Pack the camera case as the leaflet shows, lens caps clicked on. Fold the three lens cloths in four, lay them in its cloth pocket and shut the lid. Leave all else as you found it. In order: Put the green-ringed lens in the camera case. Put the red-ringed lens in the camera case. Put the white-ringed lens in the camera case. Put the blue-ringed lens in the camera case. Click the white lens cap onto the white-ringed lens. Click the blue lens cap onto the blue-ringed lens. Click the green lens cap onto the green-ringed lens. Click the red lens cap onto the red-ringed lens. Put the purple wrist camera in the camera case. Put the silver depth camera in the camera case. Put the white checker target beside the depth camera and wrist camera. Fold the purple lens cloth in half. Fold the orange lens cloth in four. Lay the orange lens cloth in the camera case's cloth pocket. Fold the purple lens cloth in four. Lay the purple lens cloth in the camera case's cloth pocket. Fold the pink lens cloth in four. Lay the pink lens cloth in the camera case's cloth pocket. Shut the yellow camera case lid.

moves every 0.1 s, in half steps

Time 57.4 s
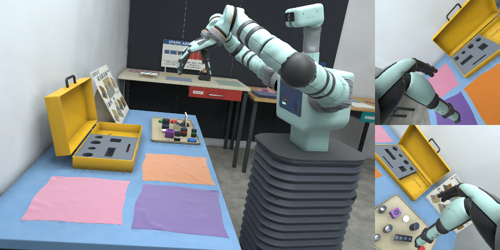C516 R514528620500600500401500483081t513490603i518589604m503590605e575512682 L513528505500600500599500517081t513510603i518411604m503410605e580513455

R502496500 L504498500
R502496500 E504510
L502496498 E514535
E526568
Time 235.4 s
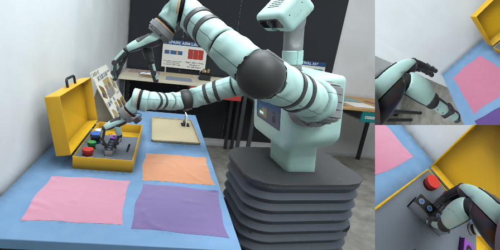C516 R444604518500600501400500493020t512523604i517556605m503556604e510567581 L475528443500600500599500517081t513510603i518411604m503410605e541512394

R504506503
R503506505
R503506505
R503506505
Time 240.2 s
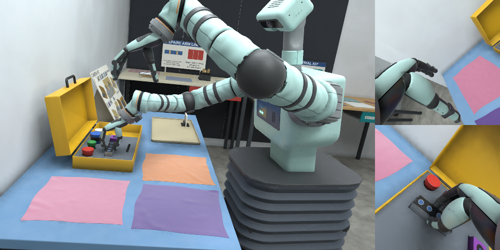C516 R444606518501599486400500494020t512524604i517556605m502557605e513570585 L475528444500600500599500517081t513510603i518411604m503410605e541512394

R502502500
R502502500
R502502500
hold
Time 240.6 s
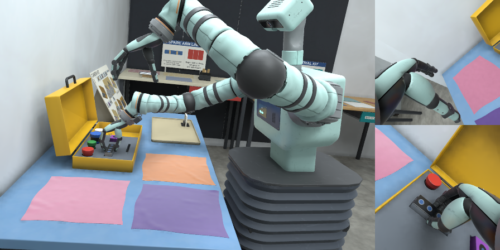C516 R444607518501599486400500494020t511524604i517556605m502557605e514570585 L475528444500600500599500517081t513510603i518411604m503410605e541512394

R504498501
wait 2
Rt501513496i501490497m501494498
Rt500501500i500499500m500499500
Rt500499500i500501500m500501500
Rt500499500i499501500m500501500
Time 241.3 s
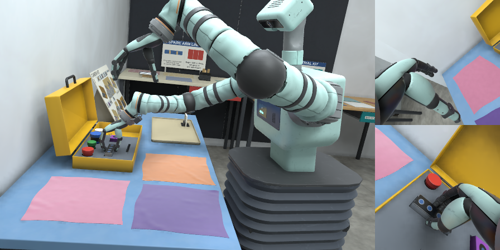C516 R445607518501599486400500494024t512522604i517558605m502558605e514570585 L475528444500600500599500517081t513510603i518411604m503410605e541512394

Rt500498500i500502500m500502500
Rt500498500i500502500m500503500
Rt500493500i500506500m500507500
Rt501494500m501508500
Ri501502500m501507501
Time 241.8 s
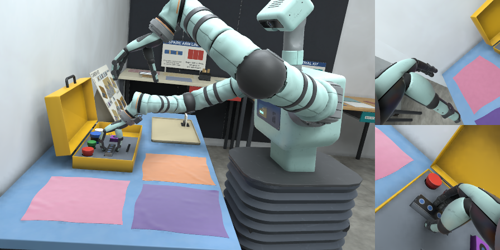C516 R445607518501599486400500494034t512517604i517564605m503563604e514570585 L475528444500600500599500517081t513510603i518411604m503410605e541512394

Rm501505501
hold
hold
R500486500502498500500t500502500i500498500m500500501
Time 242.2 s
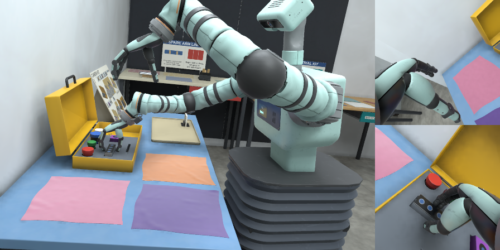C516 R445607518501599486400500494037t512515604i518563605m504567605e514570585 L475528444500600500599500517081t513510603i518411604m503410605e541512394

R500470500504498501500t500503500i500497500m500496500
R502454502508500499500m500495500
R503442505510500500500t500500501i500499500m500499500
R508438512512498502500t501507499i500495499m500498499
